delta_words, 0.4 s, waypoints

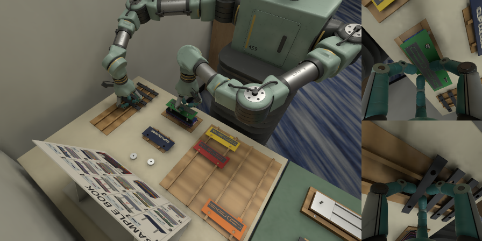R -235 706 688, 7 99 9, 61 -11 78, 19, tips 0 -20 132, 14 10 131, -13 10 131. L 26 646 609, -4 100 -6, -61 -7 -79, 24, tips 0 25 134, 14 -11 131, -14 -11 131. Base. Camera 708, 1 77 64, 100 -1 0

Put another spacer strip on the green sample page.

R left 1 up 4 tipaway 0 close 15t500505498i499496499m501496498 L left 1 down 21 cw 1 tipleft 1 close 15t500494497i499504498m501503499 B500500500
